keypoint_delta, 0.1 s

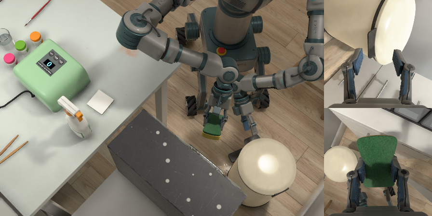R 171 1288 481, -13 85 -51, -97 1 25, 44. L 373 1615 576, 32 62 -71, 27 -78 -56, 58. Base. Camera 2012, -1 92 39, 100 1 0

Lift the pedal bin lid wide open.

R500500500496500501504500499 L506517487500501499500501500 B500500500
